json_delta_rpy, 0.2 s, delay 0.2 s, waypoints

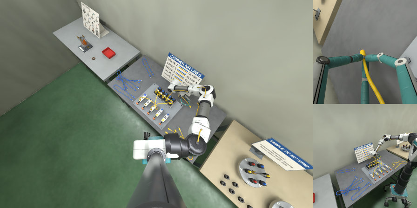R 434 -376 51, -54 -56 -62, 43 45 -78, 2, tips 0 -10 199, 5 4 199, -4 3 199. Base. Head -2 69. Camera 33 -10 1145, 36 -1 -93, -4 -100 0

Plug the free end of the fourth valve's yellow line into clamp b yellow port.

{"arm": {"position": {"x": -0.4, "y": 0.0, "z": 2.2}, "rotation": {"roll": -0.1, "pitch": 0.2, "yaw": -0.1}, "grip": 0.12, "thumb": {"thumb_x": 0.0, "thumb_y": 18.1, "thumb_z": -6.7}, "index": {"index_x": -23.4, "index_y": -14.7, "index_z": -11.6}, "middle": {"middle_x": 22.4, "middle_y": -13.7, "middle_z": -11.5}}, "base": {"forward": 0.1, "left": -0.1, "turn_left": 0.1}}
